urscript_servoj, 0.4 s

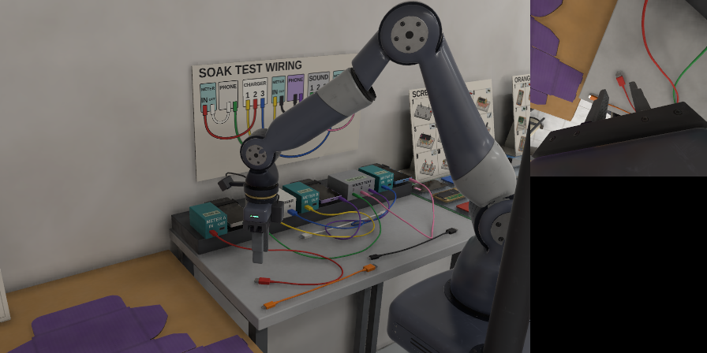R joints -42 37 89 0 53 -3, 394 302 77, 0 0 -100, 71 -71 0, 40. Torso joints 524. Base. Camera -379 798 591, 78 -51 -35, -54 -84 1
servoj([-0.7342, 0.6545, 1.5570, 0.0003, 0.9283, -0.0497])
rq_move(162)
set_torso([0.524])
set_base([0.000, 0.000, 0.0000])

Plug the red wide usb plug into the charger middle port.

servoj([-0.7247, 0.6966, 1.6171, -0.0008, 0.8275, -0.1417])
rq_move(207)
set_base([0.000, 0.000, -0.0003])
